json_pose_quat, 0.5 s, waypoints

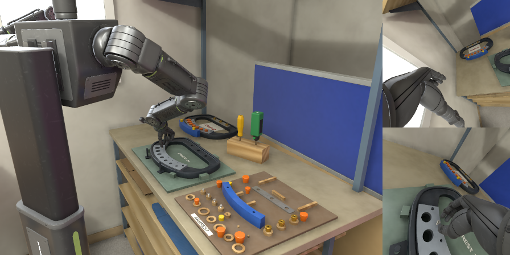R 494 23 67, -2 15 -99, 100 1 -2, 13, tips 12 26 104, 20 53 105, 6 52 105, -8 34 55, -18 33 50. L 383 402 489, 0 0 -100, -100 0 0, 81, tips 13 10 103, 18 -89 104, 3 -90 105, -11 -90 102, -24 -88 86. Base. Camera -530 -805 609, 79 52 -33, 54 -84 -2
{"right": {"position": [0.494, 0.023, 0.067], "rotation": [0.061, -0.700, -0.709, -0.049], "gripper": 0.013, "thumb": [0.012, 0.026, 0.104], "index": [0.020, 0.053, 0.105], "middle": [0.006, 0.052, 0.105], "ring": [-0.008, 0.034, 0.055], "little": [-0.018, 0.033, 0.050]}, "left": {"position": [0.383, 0.402, 0.489], "rotation": [0.001, -0.707, 0.707, -0.003], "gripper": 0.081, "thumb": [0.013, 0.010, 0.103], "index": [0.018, -0.089, 0.104], "middle": [0.003, -0.090, 0.105], "ring": [-0.011, -0.090, 0.102], "little": [-0.024, -0.088, 0.086]}, "base": [0.000, 0.000, 0.000]}

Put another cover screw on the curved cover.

{"right": {"position": [0.429, -0.095, 0.101], "rotation": [0.002, -0.475, -0.880, -0.003], "index": [0.020, 0.054, 0.105], "middle": [0.006, 0.053, 0.106], "little": [-0.017, 0.033, 0.049]}, "left": {"position": [0.382, 0.401, 0.489]}}
